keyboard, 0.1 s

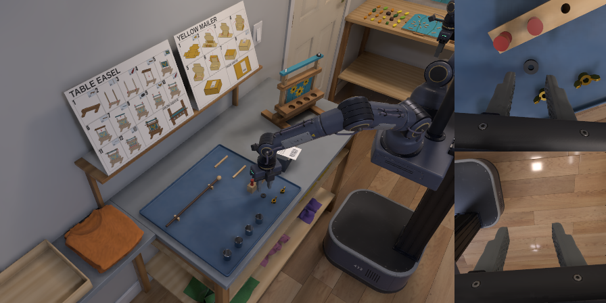R 1029 875 1635, 0 100 0, 61 -1 79, 50. L 146 1097 961, 0 100 0, 93 0 37, 34. Base. Camera 1159, 0 69 73, 100 0 0

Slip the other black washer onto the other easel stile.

L> f6
